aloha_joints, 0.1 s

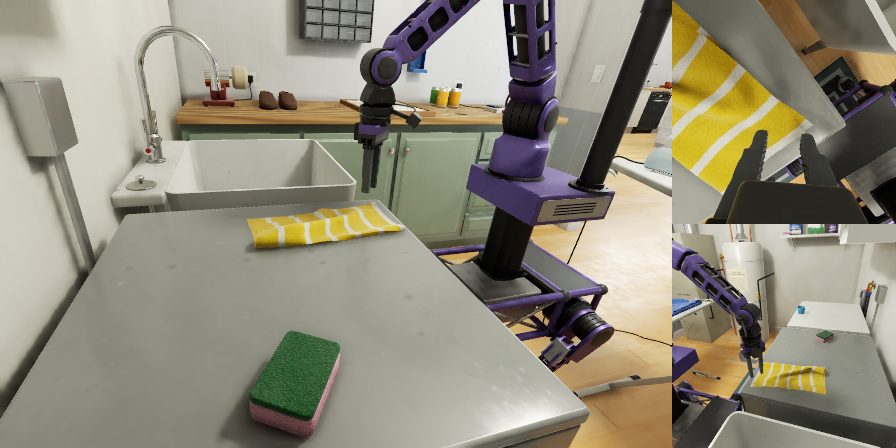R joints -22 26 -17 107 10 48 44, 482 70 62, -1 0 -100, -68 -73 0, 31. Torso joints 74. Camera 769 762 319, -27 -86 -44, -96 27 5
[-0.386, 0.455, -0.292, 1.871, 0.171, 0.845, 0.760, 0.38, 0.074]

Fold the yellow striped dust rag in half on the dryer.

[-0.376, 0.464, -0.281, 1.854, 0.167, 0.848, 0.725, 0.38, 0.074]
